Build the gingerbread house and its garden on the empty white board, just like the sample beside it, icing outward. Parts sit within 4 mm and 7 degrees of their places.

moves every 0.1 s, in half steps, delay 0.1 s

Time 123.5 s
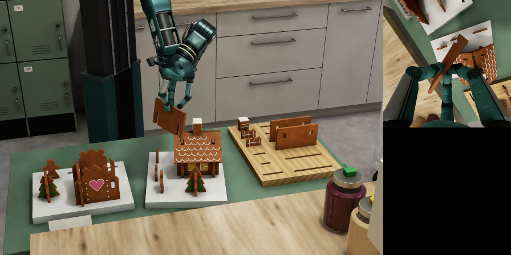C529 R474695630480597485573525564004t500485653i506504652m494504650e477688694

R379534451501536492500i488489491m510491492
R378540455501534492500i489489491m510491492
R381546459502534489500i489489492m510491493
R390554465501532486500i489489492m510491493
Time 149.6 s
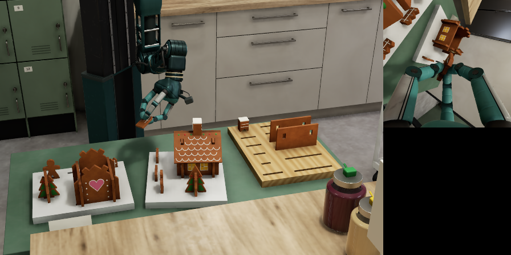C529 R450715653436557448433426500005t500485652i507504650m493504651e454699736

R399526470487570462500
R397528472487568462500
R396534474484568458500
R394538475484566456500
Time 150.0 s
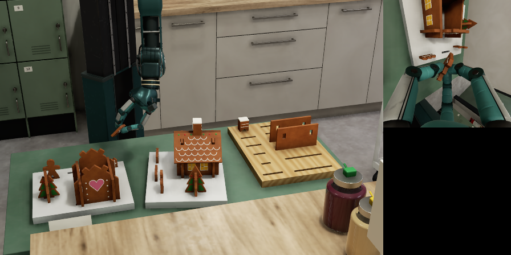C529 R429721648435572476426447542005t500485652i507504650m493504651e455699727

R394542479481564453500
R399546480481562451500
R408552484482560448500
R416558485482558444500
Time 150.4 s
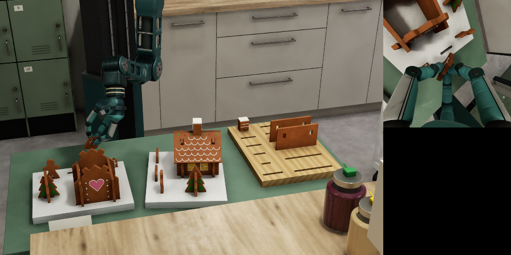C529 R408731644456589492441479578005t500485652i507504650m493504651e448698717

R433560490484552444500
R452558493487546450500
R471546495488534459500
R485530497493522471500
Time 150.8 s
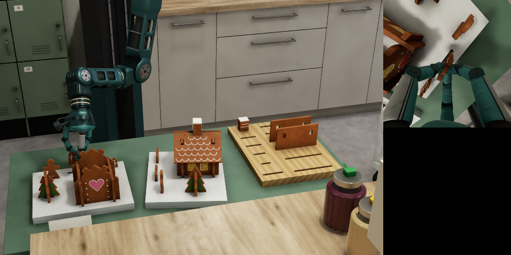C529 R396743641490599492470505595005t500485652i507504650m493504651e439695712

R496514499496510487500
hold
hold
R500500500500500500500
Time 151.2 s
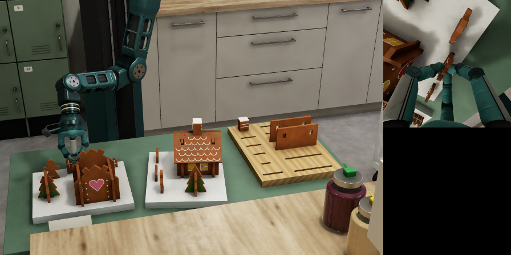C529 R395746641499599489478510597005t500485652i507504650m493504651e438695712

R500500500
hold
R499502504502498502500
R500504510502496502500
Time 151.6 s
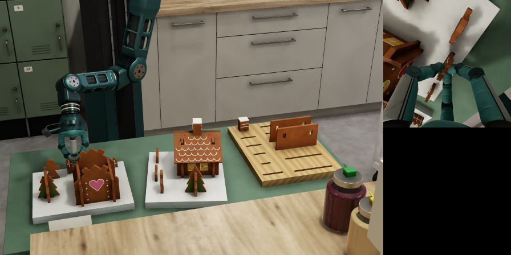C529 R395746641499599489478510597005t500485652i507504650m493504651e438695712

R499506508502496502500
R499506504
R500506500
R500506500
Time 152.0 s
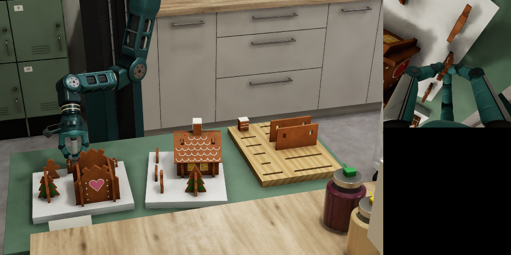C529 R395747642498600491476508597005t500485652i507504650m493504651e438695712

R500506500
R500506500
R500510500
R500512500
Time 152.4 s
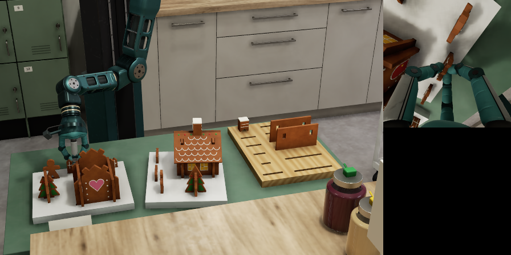C529 R395748642498600491476508597005t500485652i507504650m493504651e438695712

R500514500
R500514500
R500512500
R500508500
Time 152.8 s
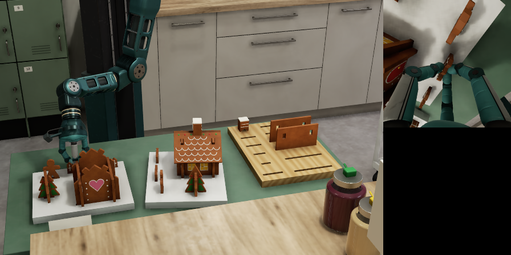C529 R395751642498600491476508597005t500485652i507504650m493504651e438695712

hold
hold
hold
Rt500510496i493496496m508495495
Rt500504497i500500499m501500498
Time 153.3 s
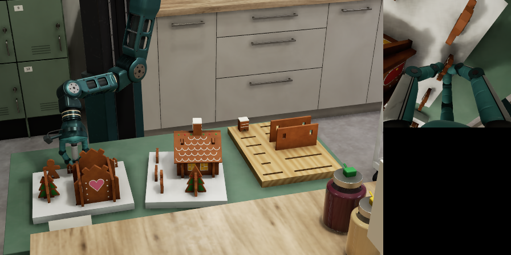C529 R395752642498600491476508597005t500485652i507504650m493504651e438695712

Rt500497499i508505502m492505501
Rt500494500i511506503m489506502
Ri512507503m488507503
Ri507504502m493504502
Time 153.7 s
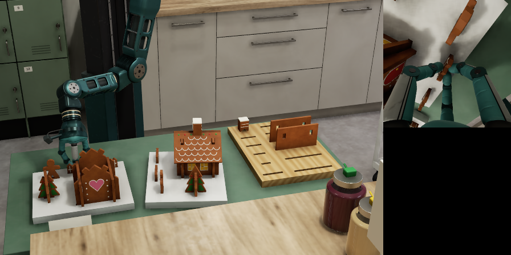C529 R395752642498600491476508597019t500480652i514508652m486508652e438695712

Ri503502500
hold
Ri499500500m501500500
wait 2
R500480500
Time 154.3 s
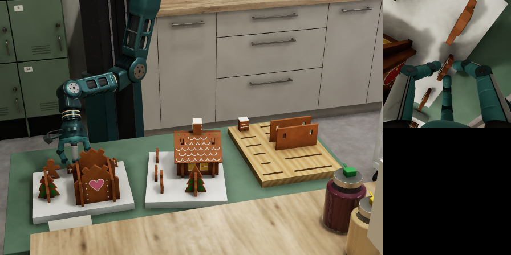C529 R395752642498600491476508597026t500478653i519511653m482511653e438695712

R502460500
R506440501500500498500
R515434505499500494500
R541434513499496486500
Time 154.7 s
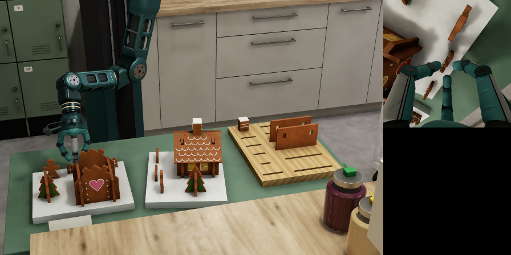C529 R397741642500600490476509597026t500478653i518511653m482511653e438695712

R571442520500490478500
R600450526504484475500
R618460531507480474500
R626466534509474474500
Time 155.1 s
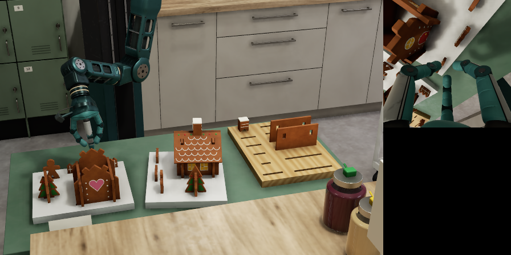C529 R415731648516598493468512594026t500478653i518511653m482511653e442697715

R626472534512470475500
R628476535512466477500
R627480538512464479500
R629482539512460479500
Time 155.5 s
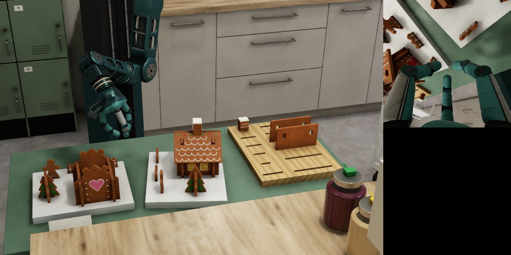C529 R442725655531595506449511586026t500478653i518511653m482511653e448698718

R629484539511456482500
R632486541511452482500
R630488541509450484500
R630490543510446486500
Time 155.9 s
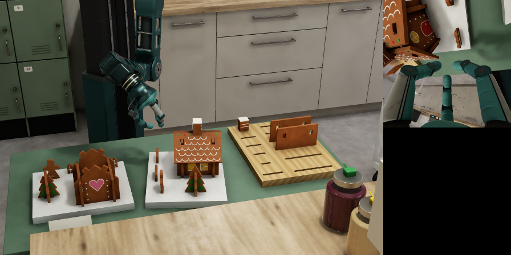C529 R468722664536590524426512566026t500478653i518511653m482511653e452698720

R632492543508444486500
R632494543506444489500
R634496541504444489500
R635498538502446491500
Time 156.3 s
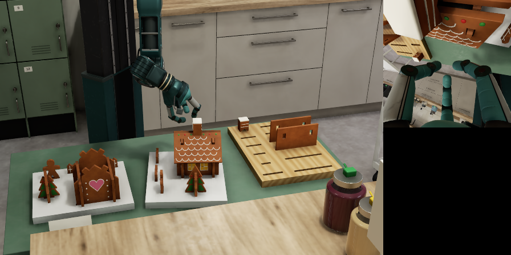C529 R494721674528587541407515533026t500478653i518511653m482511653e457698717

R637500538501446492500
R637500536499450494500
R636502534495452495500
R638502532491456498500
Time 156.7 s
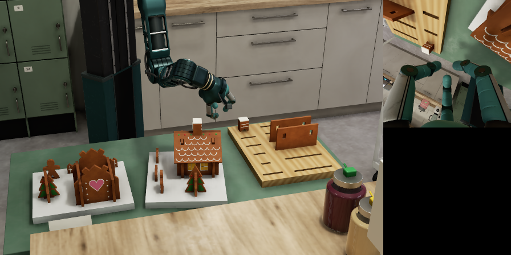C529 R521721681514586549402518497026t500478653i518511653m482511653e467695708

R640504533489458498500
R640504533486462499500
R640506533480464502500
R638508534474466503500
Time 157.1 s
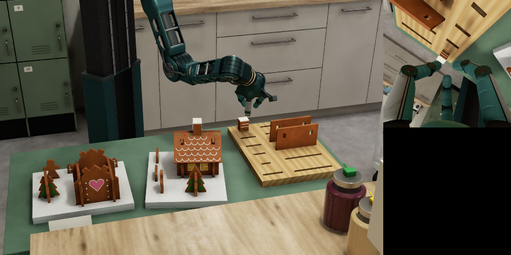C529 R545721687502590544406516471026t500478653i518511653m482511653e480691703

R636510534470466505500
R630516533465464508500
R618520531461464509500
R590526526459466512500
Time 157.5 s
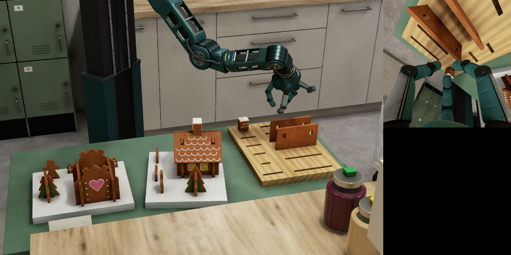C529 R573725694486597519417499444026t500478653i518511653m482511653e509675703

R562528519462468513500
R533524512470474512500
R513518506477482508500
R502510500489490504500
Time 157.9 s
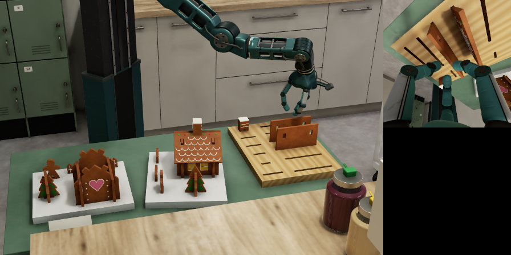C529 R581729696476597496429480433026t500478653i518511653m482511653e520665708

R502504500496496501500
R502500498
hold
hold
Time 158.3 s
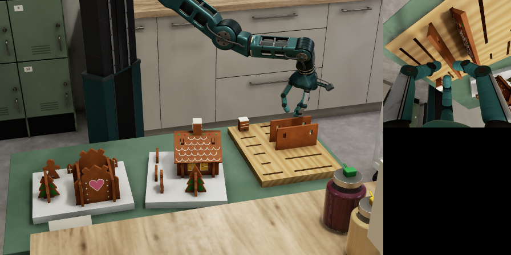C529 R582730696475597492431477431026t500478653i518511653m482511653e521664709

hold
R498508500
R496518499
R492530499
R491534498t500503500i497498500m503498500
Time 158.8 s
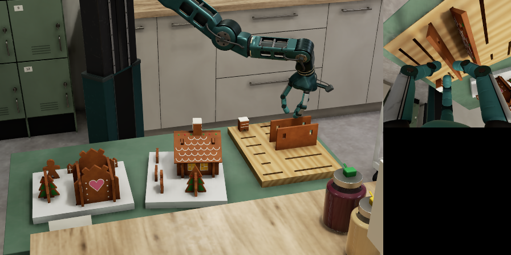C529 R581732696475597492431477431026t500478653i518511653m482511653e521664709

R491532498t500505500i495497500m505497500
R493524497t500505500
R496514499t500505500i495497500m505497500
Rt500505500i495497500m505497500
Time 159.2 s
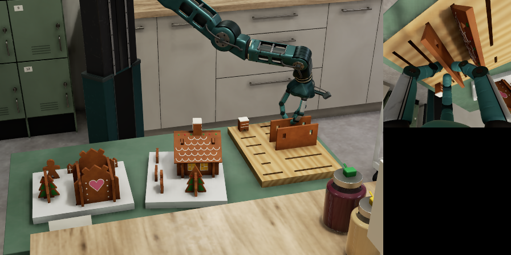C529 R579738695475597492431477431016t500483653i514508653m486508653e520665709

Rt500505500i495497500m505497500
Rt500501500i499500499m506497499
Rm507496499
Rm507496498
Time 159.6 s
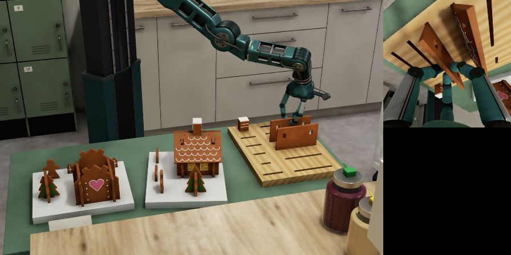C529 R579739695475597492431477431011t500486653i513508654m489507654e520665709

Rt500505498i491495496m507496496
Rt500513494i481489490m515492489
Rt500518490i473485483m522487482
Rt500517490i472484481m523487481
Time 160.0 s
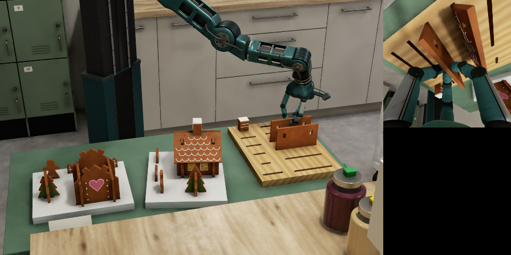C529 R579739695475597492431477431005t500491651i513508653m493504652e520665709

Rm522487483
R500498502
R500494502t500514492
R500490502
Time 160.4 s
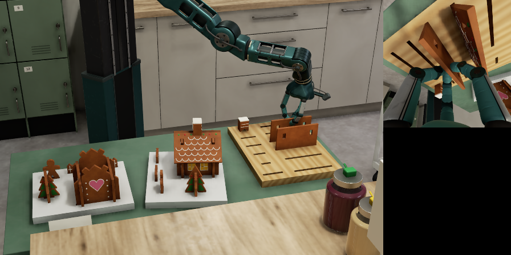C529 R580738695475597492431477431003t500493650i513507653m494503651e520665709

R500482500
R498476500
R498468500
R498468500
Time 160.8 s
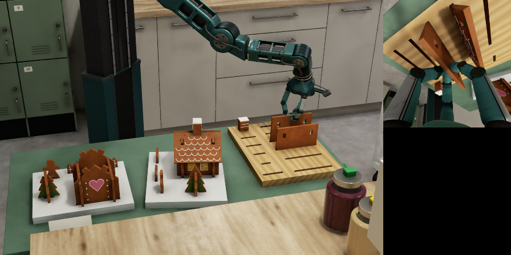C529 R579734695475597492431477431003t500493650i513507653m494503651e519666709

R500476500
hold
hold
hold
R498488498494496501500
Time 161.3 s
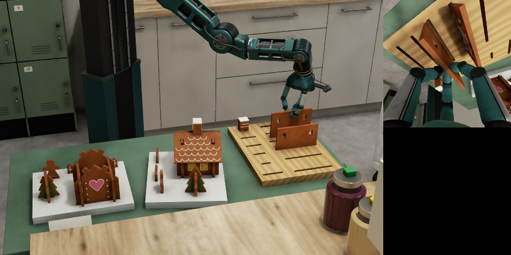C529 R579731695475597492431477431003t500493650i513507653m494503651e519667709

R494476499488492500500
R488456500478486502500
R482444499472484501500
R475430494463484499500
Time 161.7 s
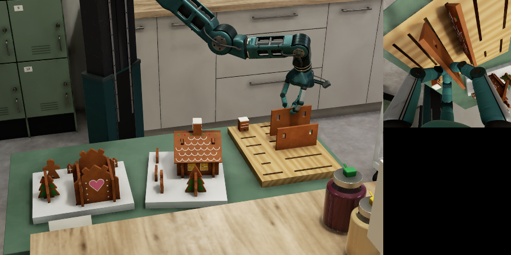C529 R578725695476595480436469430003t500493650i513507653m494503651e517671713

R464428490461488497500
R454428480456494494500
R443432468456498492500
R427438454452502491500
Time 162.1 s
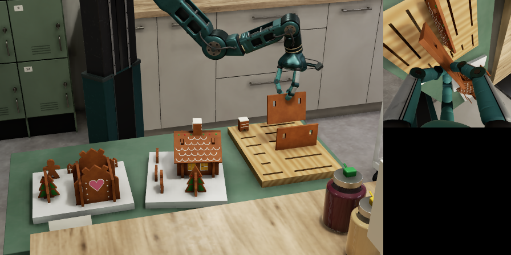C529 R570710691482586453439452437003t500493650i513507653m494503651e509679720

R412446441452506491500
R400458433452508495500
R395464428453508500500
R393472428457506508500
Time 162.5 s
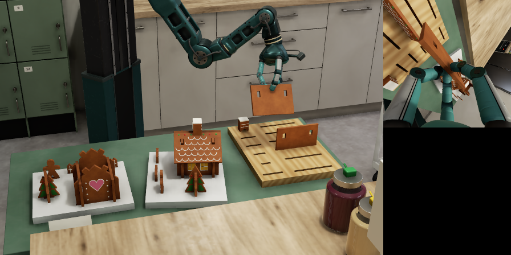C529 R552700678484568428434439457003t500493650i513508653m494503651e495689723

R393476428462506515500
R392480430467506522500
R388482433471506528500
R386484435474508533500
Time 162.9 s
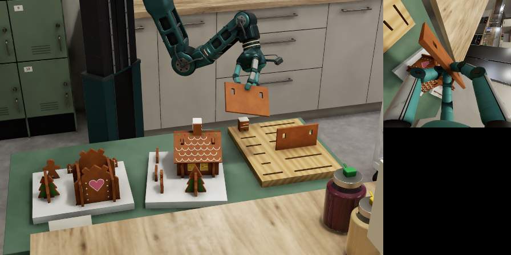C529 R530694664475546415441423476003t500493650i513508653m494503651e481695723

R385486438476508537500
R383488440481510542500
R382490442486510545500
R382490444493512548500
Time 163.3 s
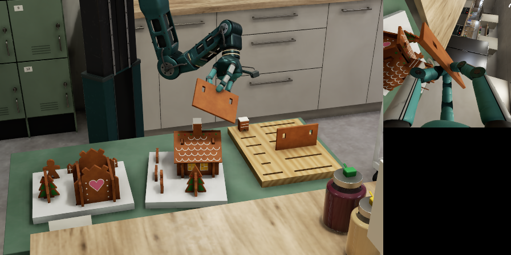C529 R505691651461524411462408492003t500493650i513508653m494503651e470698724

R380492445497514551500
R378494447504514554500
R379498449510514555500
R378500453516516556500
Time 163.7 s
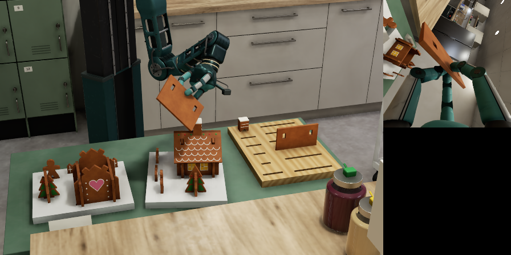C529 R483689642449509415492400494003t500493650i513508653m494503651e465698724

R376504454523516557500
R376510454531516557500
R378516453539516556500
R377524451548514552500
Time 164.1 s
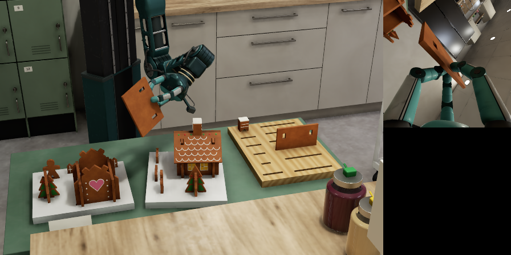C529 R454689632437499422533409475003t500493650i513508653m494503651e461698722

R379530451558512548500
R383538450567508545500
R389546449572506538500
R400554451576502529500
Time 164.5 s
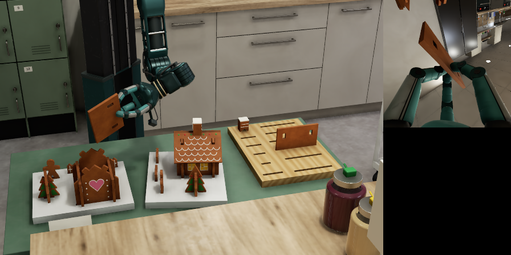C529 R433694624432505427554437445003t500493650i513508653m494503651e461698716

R410558451579498522500
R425562457582494513500
R440564460582492503500
R464564468576488494500
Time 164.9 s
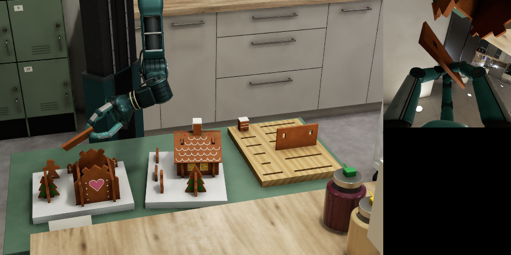C529 R413708614430536438562489423003t500493650i513508653m494503651e458693699

R483558475569488489500
R497544486553490488500
R505528493535492490500
R506514499517496493500
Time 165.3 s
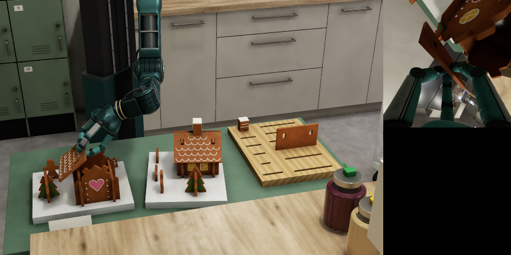C529 R410720610437564456568518429003t500493650i513508653m494503651e456688689

hold
hold
hold
R504502501
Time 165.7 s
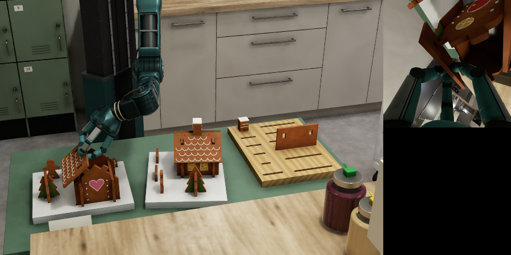C529 R410721610439567458569520431003t500493650i513508653m494503651e456688688

R506506501498498502500
R509508502
R507506503
R507506503
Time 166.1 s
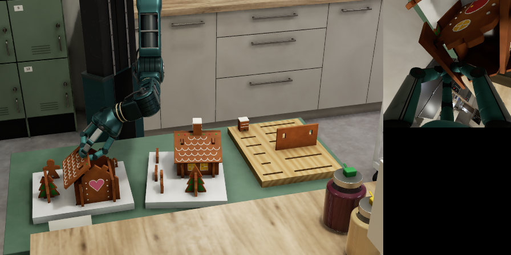C529 R411722610439566457570520431003t500493650i513508653m494503651e457688689

R509510502
R511512502
R509510502
R507506503
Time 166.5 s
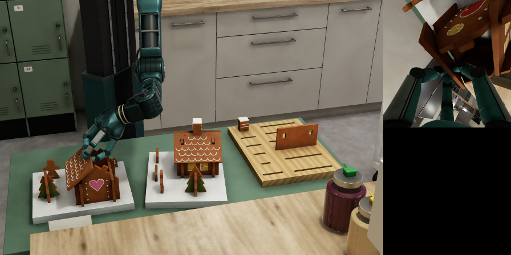C529 R413725610439566457570520431003t500493650i513508653m494503651e458688689

R504504501
R502502502
hold
hold
Rt500511493i476486484m519489486
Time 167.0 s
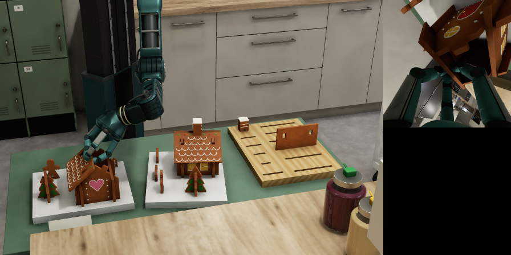C529 R414725611439566457570520431003t500493650i513507653m494503651e458688689

Rt500501498i487492492m507496494
Rt500490502i500500498m493504500
Rt500486502i505503499m488507501
Rt500486503i506503500m486508502
R500500500i505503500m488507502
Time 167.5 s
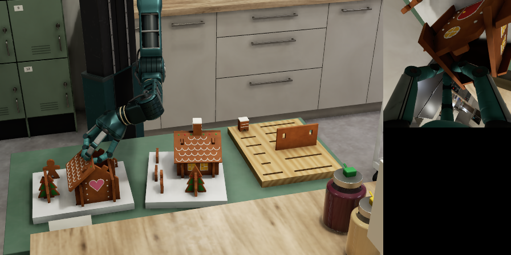C529 R414725611439566457570520431021t500480652i517510652m485509652e458688689

Rt500498500i502501500m496502500
hold
Rt500501500m502499500
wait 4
R514488508
